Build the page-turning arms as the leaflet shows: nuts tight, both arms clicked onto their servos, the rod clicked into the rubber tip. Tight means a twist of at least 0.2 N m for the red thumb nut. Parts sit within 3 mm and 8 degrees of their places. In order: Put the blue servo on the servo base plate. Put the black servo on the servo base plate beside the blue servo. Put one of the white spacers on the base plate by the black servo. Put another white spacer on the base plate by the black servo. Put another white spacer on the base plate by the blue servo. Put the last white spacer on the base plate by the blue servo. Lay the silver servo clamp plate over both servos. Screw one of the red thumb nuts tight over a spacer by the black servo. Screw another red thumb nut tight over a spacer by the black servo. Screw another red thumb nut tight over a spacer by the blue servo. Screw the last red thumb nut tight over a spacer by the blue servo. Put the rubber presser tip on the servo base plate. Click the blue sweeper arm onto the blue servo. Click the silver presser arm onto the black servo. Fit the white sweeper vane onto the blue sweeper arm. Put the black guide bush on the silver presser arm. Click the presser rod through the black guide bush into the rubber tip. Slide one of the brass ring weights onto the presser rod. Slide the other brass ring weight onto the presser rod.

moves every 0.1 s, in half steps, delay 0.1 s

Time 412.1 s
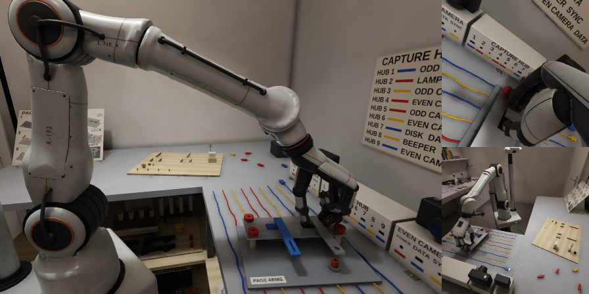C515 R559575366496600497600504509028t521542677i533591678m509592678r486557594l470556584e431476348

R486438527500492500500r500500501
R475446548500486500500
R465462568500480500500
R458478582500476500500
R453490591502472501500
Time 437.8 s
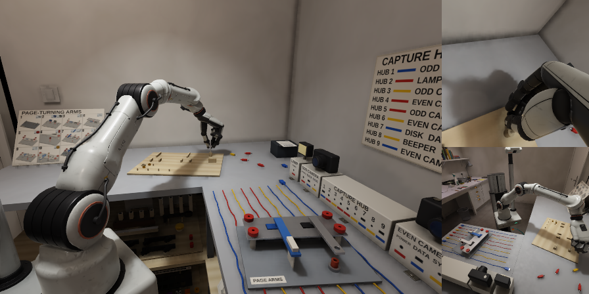C515 R483574539500600500580500560005t521553676i533579678m508578677r486559580l469559573e436508414

R503422490t500508498r500502499
R506422483500498500500
R511422474t500509497i500496498l500501500
R516424461500496500500m500496498
R518428448
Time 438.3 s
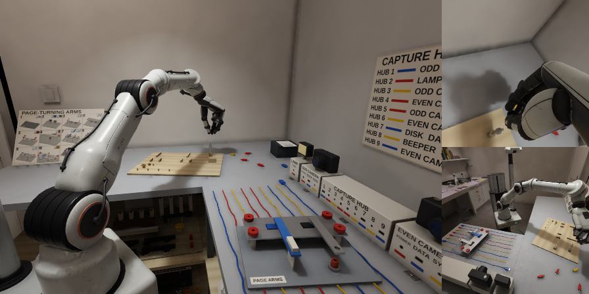C515 R485553535500600500579500561004t521553676i534579678m509579678r486561580l469560572e436505412

R522436435500496500500i499496499
R527446422500494500500
R532462411498494499500
R536474404497494501500
R536488399499492502500
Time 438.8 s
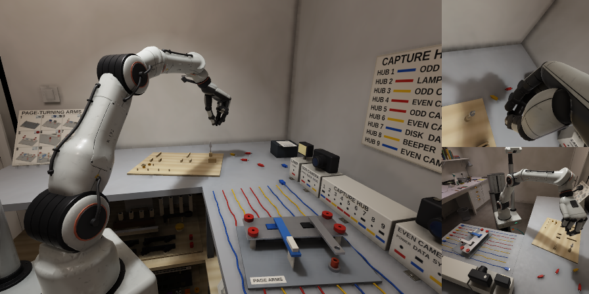C515 R492539516501600500576499565004t521553676i534579678m509578677r486561580l469560572e436491395

R538494396500492500500
R539496394500492500500
R538496396497492501500
R538498396497494501500
R538498396497494501500
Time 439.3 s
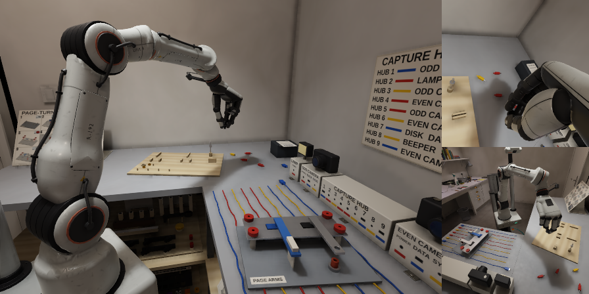C515 R503538488500600500570499571004t521553676i534579678m509578677r486561580l469560572e433479372

R539498397500494500500
R539498398500492500500
R537498398497492501500
R537498398497494501500
R538498396498494499500
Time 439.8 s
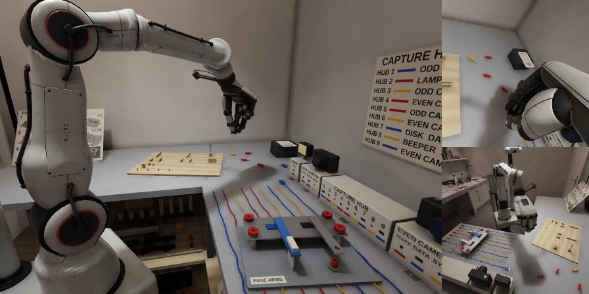C515 R514538460500600501565499576004t521553676i534579678m509578677r486561580l469560572e427475355

R536498404498492499500
R521498441
R508498480
hold
hold
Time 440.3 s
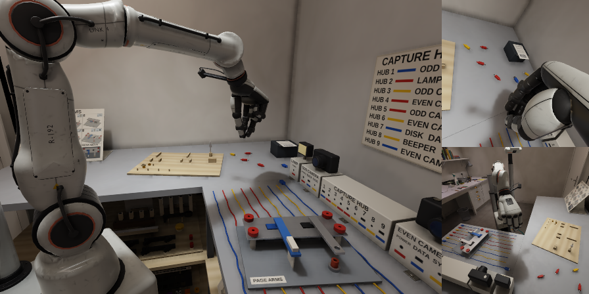C515 R520538444501600500562499578004t521553676i534579678m509578677r486561580l469560572e422475349

hold
hold
R497500501
hold
hold
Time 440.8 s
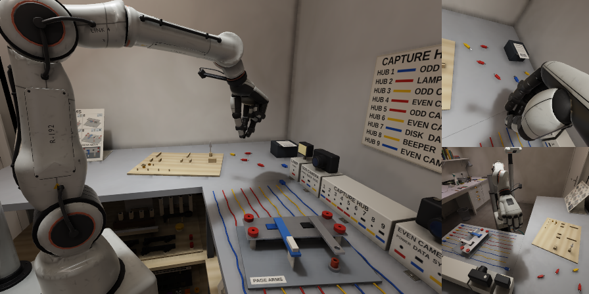C515 R520538444501600500562500578004t521553676i534579678m509578677r486561580l469560572e423475349

hold
R516498456500496500500
R531498413500494500500
R540498392502494501500
R539498394502492501500
R539500397499492502500
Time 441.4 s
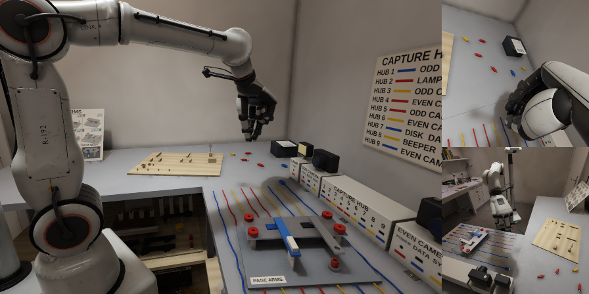C515 R526538429501600500559499581004t521553676i534579678m509578677r486561580l469560572e420475347

R539500397497492501500
R539500397497492501500
R539500397497494501500
R540500395497494501500t502508498i498495498m500496499
R539498397497492501500
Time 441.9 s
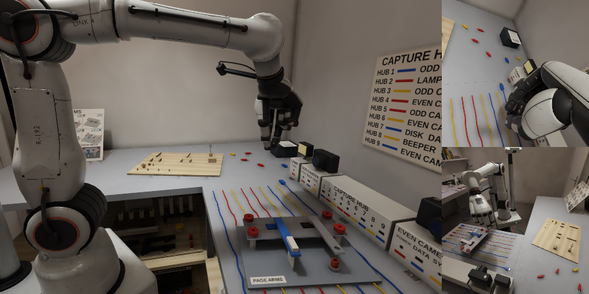C515 R536538401501600501553499585004t521553676i534579678m509578677r486561580l469560572e422475347

R539500398497492501500
R539500397497492501500
R539500397497492501500
R538504400497494501500
R535510406497494501500
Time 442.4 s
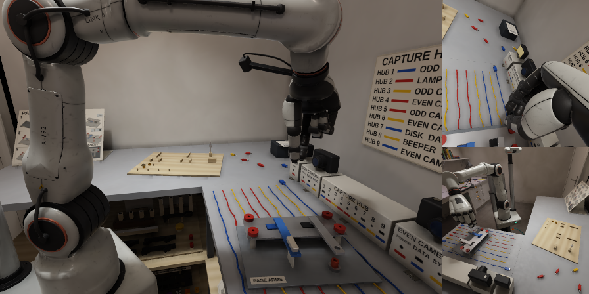C515 R548538370501600500546499589004t522552676i533579677m509578678r486561580l469560572e435476345

R533516409497494501500t500510497i500496499
R531526417497494501500
R528536429497494501500
R521544441
R517550450498498499500
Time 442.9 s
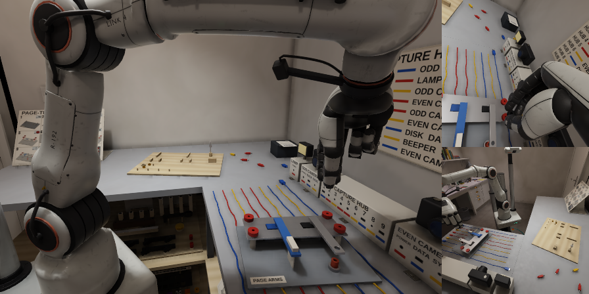C515 R556544350501600500541500591004t521553676i534579678m509578678r486561580l469560572e446479341

R513554462498498499500
R509556473498498499500
R505554482
R504552488
R501548494
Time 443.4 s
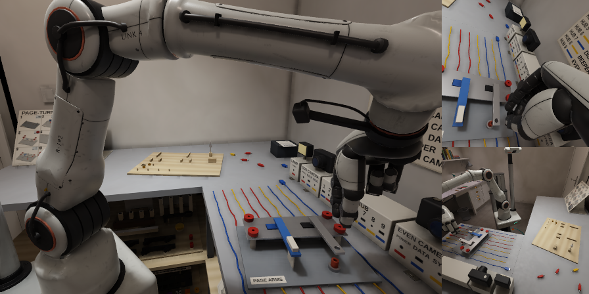C515 R560559340501600500539500592004t521553676i534579678m509578678r486561580l469560572e453482337

R500546496500498500500
R498526499
hold
hold
hold
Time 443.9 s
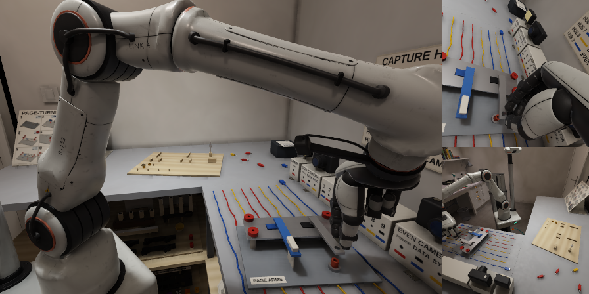C515 R561568339500600500538500592004t521553676i534579678m509578678r486561580l469560572e455483336

R495504504495500502500
R493510510487500504500
R493512514484500505500
R494508512487500504500
R495504506
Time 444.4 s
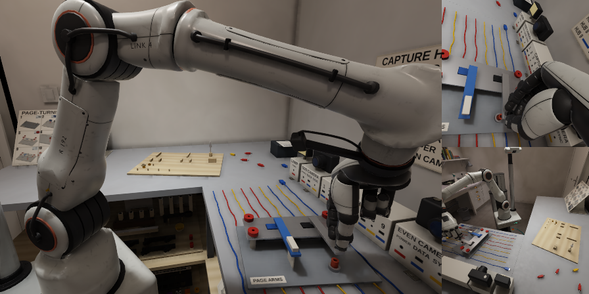C515 R560570340498600492538508592004t521553676i534579678m509578678r486561580l469560572e455482338

hold
hold
hold
R499502502
R501504503
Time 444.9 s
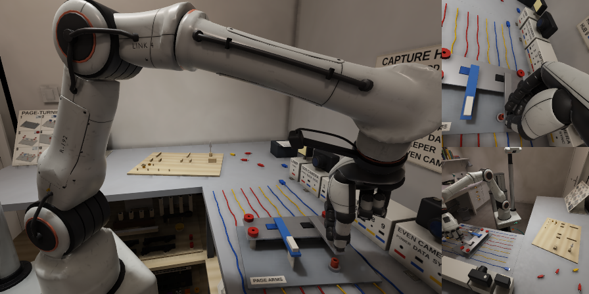C515 R559571340497599489538511592004t521553676i534579678m509578678r486561580l469560572e454482338

R503504504499500502500
R503504504
R501504503
R499504502
R499504502
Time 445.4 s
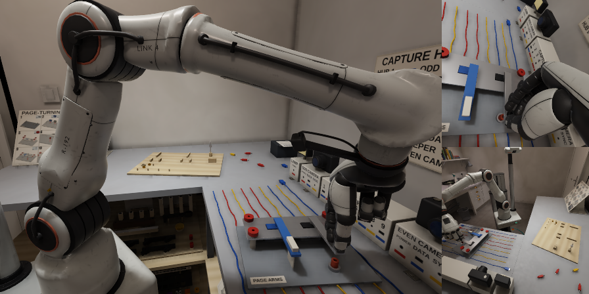C515 R560573341496599489538512592004t521553676i534579678m509578678r486561580l469560572e456483338

R498502499
R498502499
hold
hold
Rt500504499i499498499m500498499
Rt500501500i500500501m500499500
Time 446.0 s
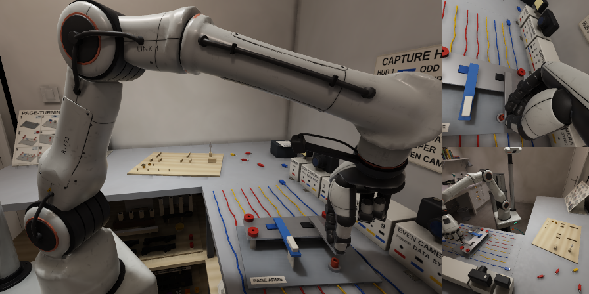C515 R560573341496599489538512592004t521553676i534578678m509578678r486561580l469560572e456483338

Rt500499500i500501500m500501500
Rt500499500i500502500m500502500
Rt500499500i500503500m500503500
Rt500498499i500504500m500503500
Rt500492500i500511501m500509500r500497504l501497503
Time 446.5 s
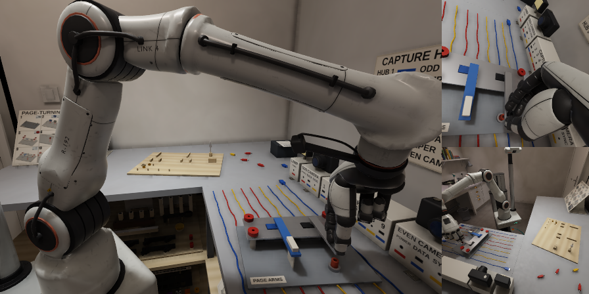C515 R560573341496599489538512592008t521550677i534579677m509580678r486561580l469560572e456483338

Rt501493500i500513501r500496505l500498504
Rt501496500i500513501m500506500r500498508l501497508
Ri501511501r500499505l501499505
Rr500500503
Ri501507502r500500503l500500502
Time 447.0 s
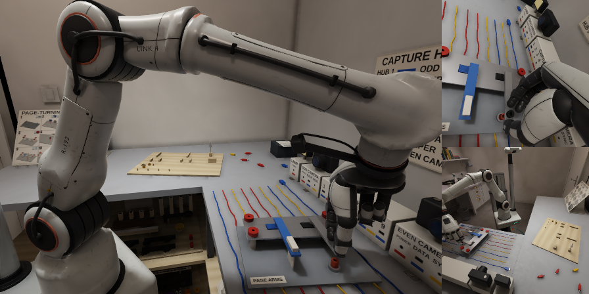C515 R560573341496599489538512592025t522544676i533589677m509590678r486557588l469556580e456483338

Ri501506502r500500503l500500502
Rr500500503l500500502
Rr500500503l501500502
R498488504t500501500i501500501m500499500l501499502
R498466504t500505499i500501500m500497499r500500501
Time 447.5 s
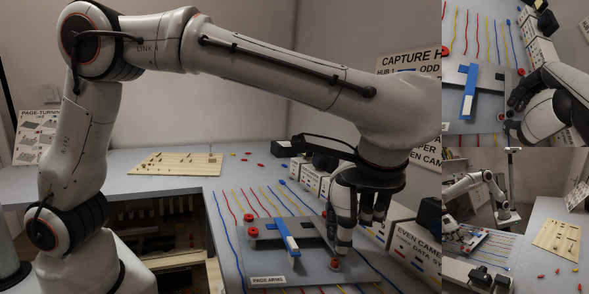C515 R560573341496599489538512592025t522544676i533590677m509590678r486557592l469556583e456483338

R495442509t501512497i499494499m500493498r500501496l500500497
R491428518t501518495i499492498m500491497r500500496l501501496
R484430537t499495502i500502501m500503501r500500502l500500501
R474444559i501502501r500500503
R468462576500500500500t499488503r500500503
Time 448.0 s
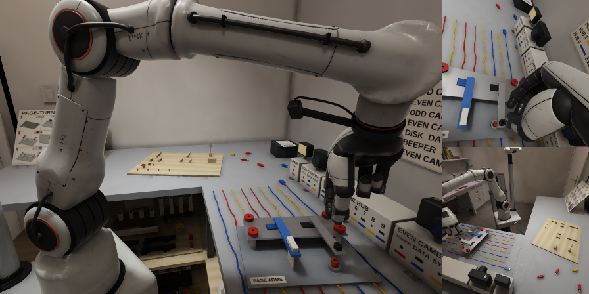C515 R558558345497599489538512592007t522556674i533586677m509583676r486557591l470556582e451481340

R462478588503500499500
R459488598
R458494600
R459498598503500499500
R458500600
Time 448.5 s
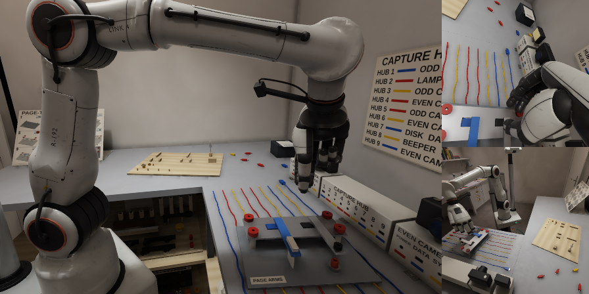C515 R547553372497599489539511592023t521544677i534589678m509589678r486557594l469555584e437476347

R458500600
R458498600504500500500
R459498598505500498500
R459498598
R458500600
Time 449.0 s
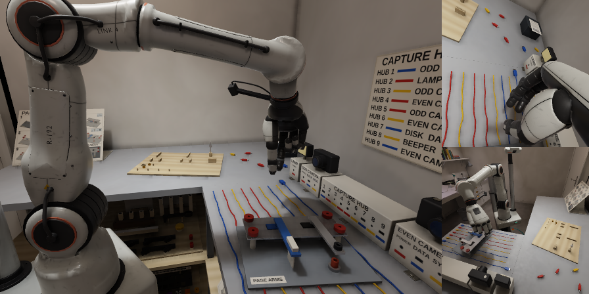C515 R536553400498600491539509592023t521544677i534589678m509589678r486557594l469555584e428475349

R458498600504500500500
R459498598
R460500601505500498500
R461500599
R459500598
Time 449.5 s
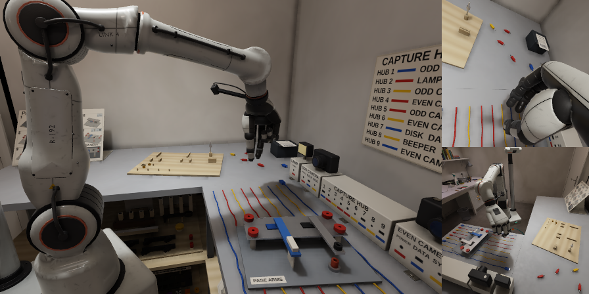C515 R525553425498600492539508592023t521544677i534589678m509589678r486557594l469555584e427475351

R459498598505500498500
R461498599
R461498597
R461500599504500500500
R461498599505500498500
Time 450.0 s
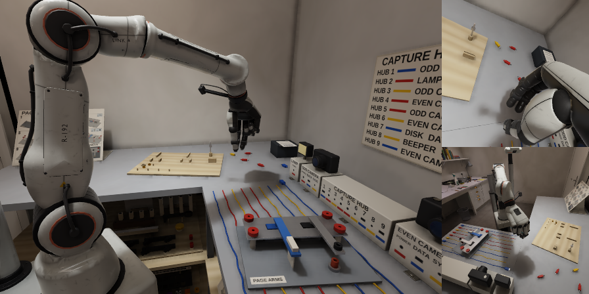C515 R514553453498600494539507592023t521544677i534589678m509589678r486557594l469555584e430476356

R461500599
R461500599504500500500
R461498599504500500500
R462498600505500498500
R462498600
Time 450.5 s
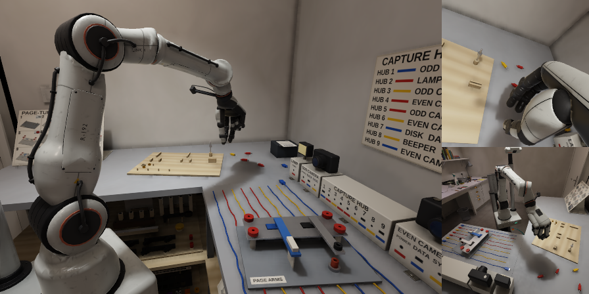C515 R502553480499600495539505592023t521544677i534589678m509589678r486557594l469555584e434478367

R461498599505500498500
R461498597
R461500597
R463502594504500500500
R467506586
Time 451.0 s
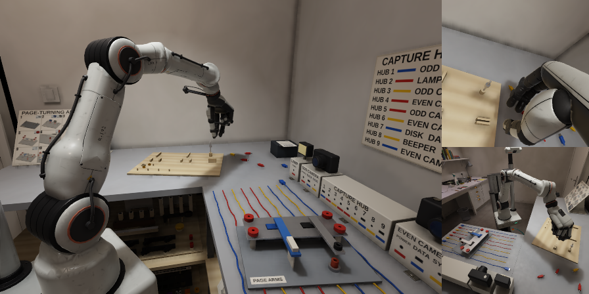C515 R491553508500600497539503592023t521544677i534589678m509589678r486557594l469555584e438485384

R472512578505500498500
R477524562
R484534544
R493532523
R501516507
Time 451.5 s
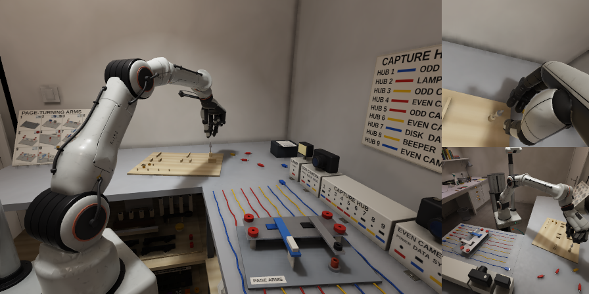C515 R483558528500600499539501592023t521544677i534589678m509589678r486557594l469555584e439494398

R503500499
hold
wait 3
R502496496
hold
R502498496
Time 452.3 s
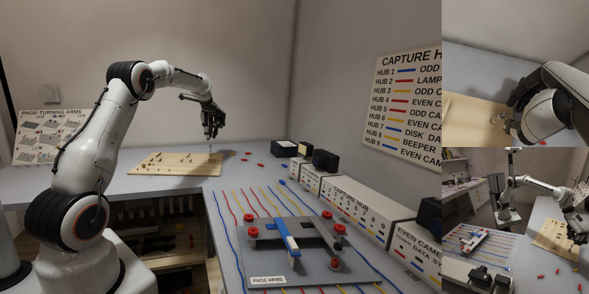C515 R483560529500600500539500592023t521544677i534589678m509589678r486557594l469555584e439494399

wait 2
R498514504
R498532508
R497542505
R498536499
R499536497
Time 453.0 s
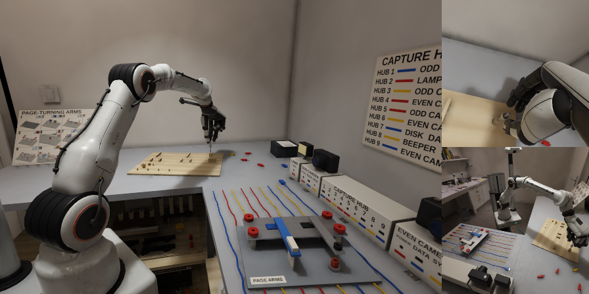C515 R483567530500600499539501592023t521544677i534589678m509589678r486557594l469555584e439495401

R501532498
R499520497
hold
hold
hold
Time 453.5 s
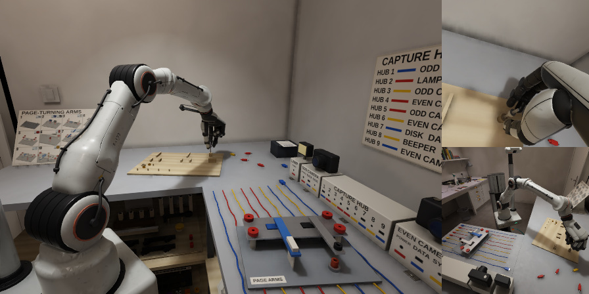C515 R483573530500600500539500592023t521544677i534589678m509589678r486557594l469555584e439496401

Rt500503500i500498500m500497500
Rt500505500i500496500m500495500
Rt500505500i500496500m500495500
Rt500505500i500495500m500495500
Rt500504500i500495500m500495500
Rt500504500i500495500m500495500
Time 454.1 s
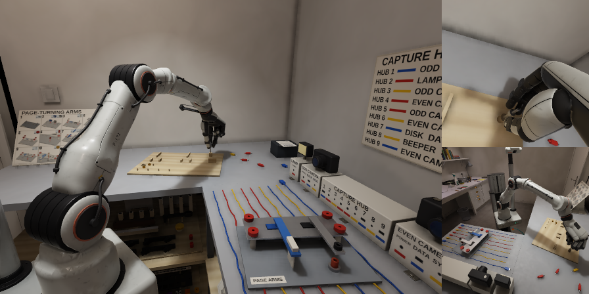C515 R483573530500600500539500592012t521550677i534584678m509583678r486557594l469555584e439496401

Rt500505500i500495500m500495500
Rt500503499i499499499m500498499
Rt501510496i499496498m500496497r500500497l501500498
Rt502517494i498493497m499493496r500500496l501501496
Rt502518494i498491497m499492496r500500496
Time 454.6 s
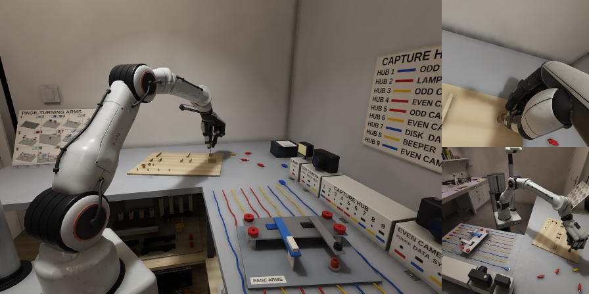C515 R483573530500600500539500592005t521553677i534580678m509579678r486557593l470555584e439496401

Rr500500496l501501496
Ri498490497r500500496l501501497
Rr500501496l501501497
Rr500501496l500501497
R502494496
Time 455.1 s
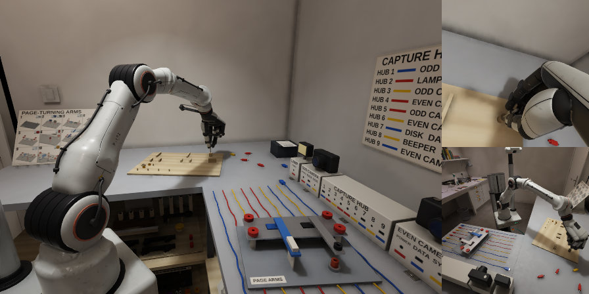C515 R483573530500600500539500592002t522555676i534580678m508577677r486558586l470557577e439496401

R502478496r499501496l500501497
R501460498
R500446496t501516494i497490496r499501497l500501498
R501438494
R506430483r500502499
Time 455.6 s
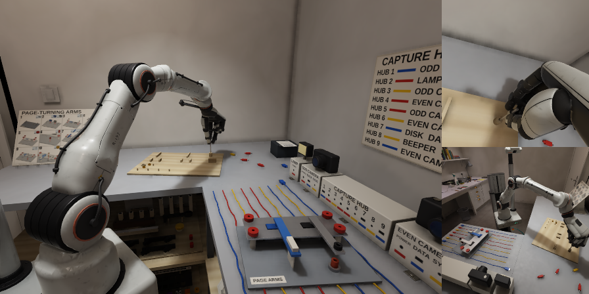C515 R483566530500600500539500592002t521555676i534580678m508577677r486559581l469559573e439495400

R512428468
R520434447
R528448427
R535466410
R538482400
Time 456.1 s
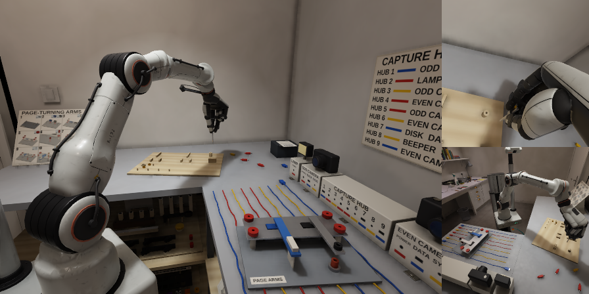C515 R487549520500600500539500592002t521555676i534581678m508577677r486560580l469559573e438489391

R539494397
R540498395
R540500395t501515495i498488496m500495498r499501499l500500499
R540498395
R540498395
